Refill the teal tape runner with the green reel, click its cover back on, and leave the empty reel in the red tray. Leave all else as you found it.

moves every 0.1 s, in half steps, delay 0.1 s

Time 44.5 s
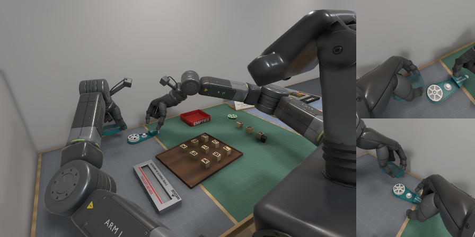C527 R472587417465589470435500576036t515512624i515582625m506544574r490540566l478539560e583561411 L441588416528595515547500412035t515478624i523429625m506426625r490457556l478459551e454570315

R442506490506522492500
R464504493504516496500 L497500497
R483502496
hold
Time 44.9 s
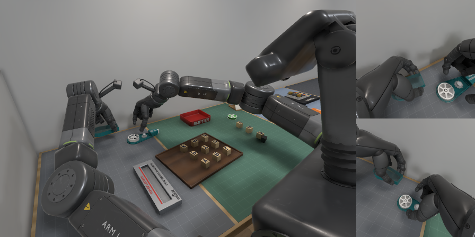C527 R459588416467592479447500585036t515512624i515582625m506544574r490540566l478539560e568556403 L435588415528595515546501411035t515478624i523429625m506426625r490457556l478459551e453570315

hold
R503502500501500499500
hold
R501500499500500500500
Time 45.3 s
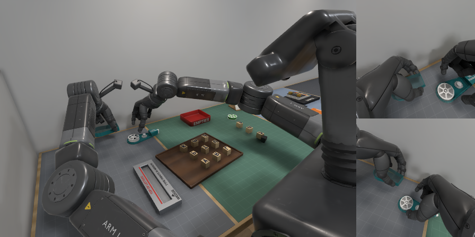C527 R458588416466592480448500586036t515512624i515582625m506544574r490540566l478539560e566556403 L435588415528595515546501411035t515478624i523429625m506426625r490457556l478459551e453570315

hold
hold
R504500499 L504498496
hold
R503500500
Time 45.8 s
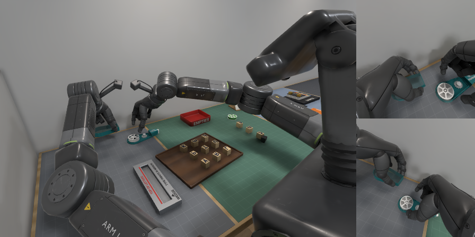C527 R458588416467592480448500586036t515512624i515582625m506544574r490540566l478539560e566556403 L436588415528595515546501411035t515478624i523429625m506426625r490457556l478459551e453570315

hold
hold
hold
R495514494
R488528490
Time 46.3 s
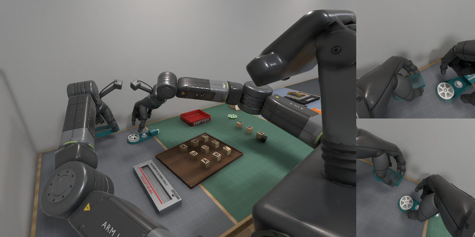C527 R458589416467592480448500586036t515512624i515582625m506544574r490540566l478539560e566556403 L436588415528595515546500411035t515478624i523429625m506426625r490457556l478459551e453570315

R488534490
R490530493
R495524494 L504498499
R497518494t500503500i500497500
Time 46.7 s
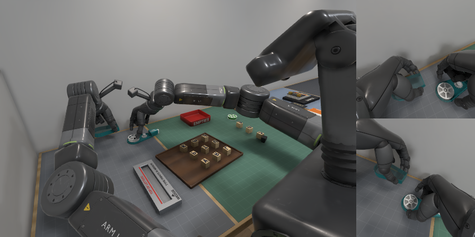C527 R456595414467592480448500586036t515512624i515582625m506544574r490540566l478539560e564559402 L436588415528595515546500411035t515478624i523429625m506426625r490457556l478459551e453570315

R499514496t500509500i500492500
R500514497t500512500i500488500
R501508499t500503500i500497500
Rt501507499i501493499m500500498r500500498l501500498
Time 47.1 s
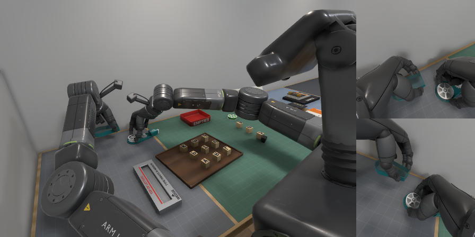C527 R455599413467592480448500586025t515519624i515575626m506544574r490540566l478539560e563561402 L436588415528595515546500411035t515478624i523429625m506426625r490457556l478459551e453570315

Rt501512497i502488497m500500497r500500497
Rt501513497i502487497m500500497r500500497l501500497
Rt500514497i501486497m500500497r500500497
Rt500512498m500500497r500500497l501500497
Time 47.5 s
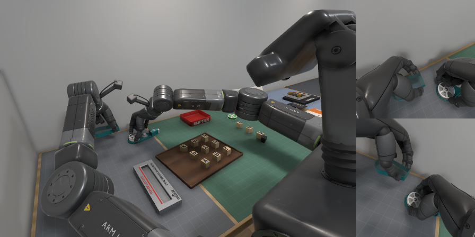C527 R455599413467592480448500586020t515522624i516571625m506544571r490540564l479539557e563562402 L436588415528595515546500411035t515478624i523429625m506426625r490457556l478459551e453570315

Rm500500497r500500497
Rt501512498m500500497r500500497l500500498
Rm500500497r500500497l500500498
hold
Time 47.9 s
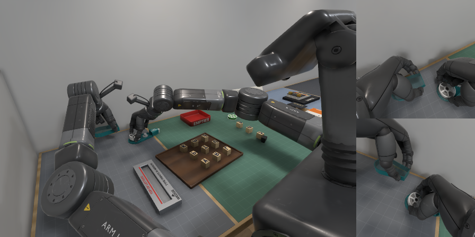C527 R455599413467592480448500586020t515523624i515571625m506544567r491540560l479539554e563562402 L436588415528595515546500411035t515478624i523429625m506426625r490457556l478459551e453570315

Rm500500497r500501498l500501498
hold
hold
R503482500i501489498m500501499r499501499l500501499
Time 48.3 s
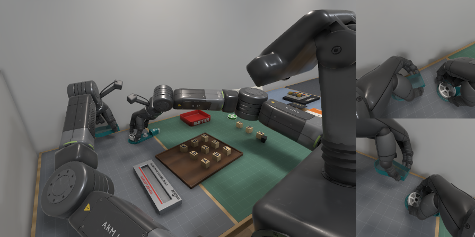C527 R455599413467592480448500586020t515523624i515571625m506544564r491541557l479540552e563562402 L436588415528595515546500411035t515478624i523429625m506426625r490457556l478459551e453570315

R504468499
R508460500500502500500
R515464505500506500500r500501499l500501500
R532472517500516500500
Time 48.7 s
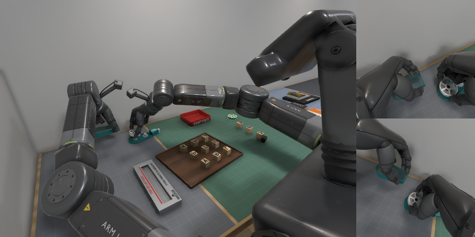C527 R455594414467592480449500586020t515523624i515571625m506545563r490542557l478541551e564559401 L436588415528595515546500411035t515478624i523429625m506426625r490457556l478459551e453570315

R547482525500526500500
R561486534500532500500
R568488535500536500500
R572486537500538500500
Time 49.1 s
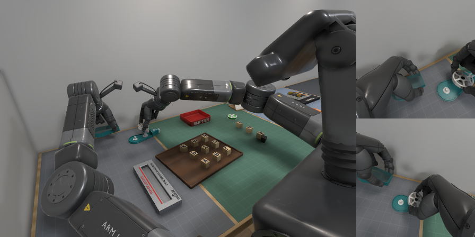C527 R465590420463592487466500594020t515523624i515571625m506545563r490542556l478542551e570556404 L436588415528595515546500411035t515478624i523429625m506426625r490457556l478459551e453570315

R571486536500538500500
R569488537500538500500
R569492537500538500500
R571492538501538499500
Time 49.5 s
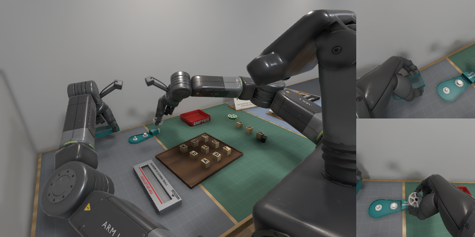C527 R479588428461592497493500600020t515523624i515571625m506545563r490542556l478542551e578553408 L436588415528595515546500411035t515478624i523429625m506426625r490457556l478459551e453570315

R569494537501536499500
R568494535500536500500
R568496535500538500500
R567498534499538499500
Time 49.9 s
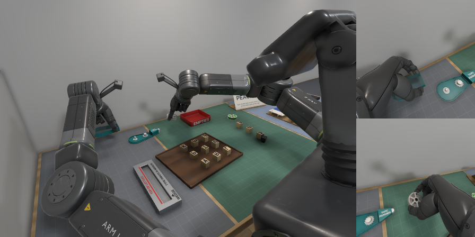C527 R493587436461592508520500598020t515523624i515571625m506545563r490542556l478542551e585551410 L436588415528595515546500411035t515478624i523429625m506426625r490457556l478459551e453570315

R565500535499538499500
R565500535500538500500
R565502535501538499500
R567502534501538499500
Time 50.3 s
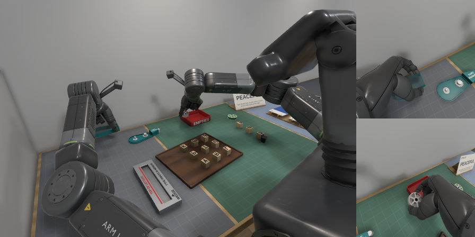C527 R507588444465592518546500589020t515523624i515571625m506545563r490542556l478542551e590551411 L436588415528595515546500411035t515478624i523429625m506426625r490457556l478459551e453570315

R564502534500536500500
R558502531500532500500
R550502525499528499500
R536502519499522499500
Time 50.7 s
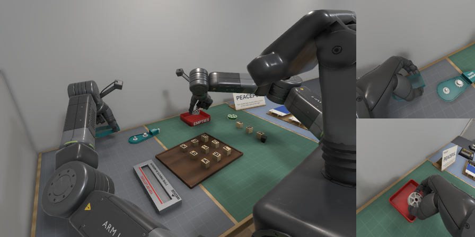C527 R520589452470592526566500575020t515523624i515571625m506545563r490542556l478542551e595551412 L436588415528595515546500411035t515478624i523429625m506426625r490457556l478459551e453570315

R524500511500514500500
hold
R503498500501502499500
hold
